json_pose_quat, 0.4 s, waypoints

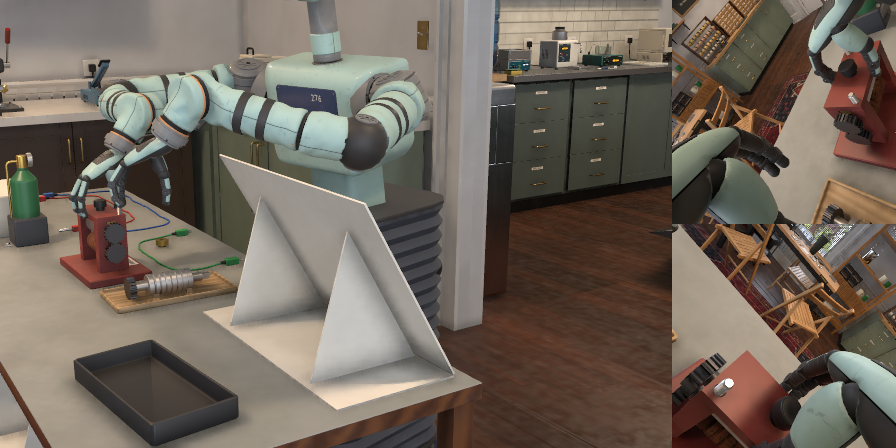R 568 -80 122, 0 0 -100, 98 -19 0, 50, tips 13 8 105, 18 70 105, 4 71 105. L 584 101 174, 0 0 -100, -75 66 1, 62, tips 12 -2 105, 17 -76 106, 3 -77 105. Base. Camera 1356 1342 496, -68 -68 -25, -71 71 0
{"right": {"position": [0.568, -0.080, 0.122], "rotation": [0.002, -0.772, -0.635, 0.002], "gripper": 0.050, "thumb": [0.013, 0.008, 0.105], "index": [0.018, 0.070, 0.105], "middle": [0.004, 0.071, 0.105]}, "left": {"position": [0.584, 0.101, 0.174], "rotation": [0.001, 0.413, -0.911, -0.002], "gripper": 0.062, "thumb": [0.012, -0.002, 0.105], "index": [0.017, -0.076, 0.106], "middle": [0.003, -0.077, 0.105]}, "base": [0.000, 0.000, 0.000]}

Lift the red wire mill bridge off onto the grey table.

{"right": {"position": [0.567, -0.080, 0.139], "gripper": 0.035, "thumb": [0.016, 0.044, 0.096], "index": [0.017, 0.046, 0.100], "middle": [0.004, 0.057, 0.102]}, "left": {"position": [0.584, 0.100, 0.174]}}
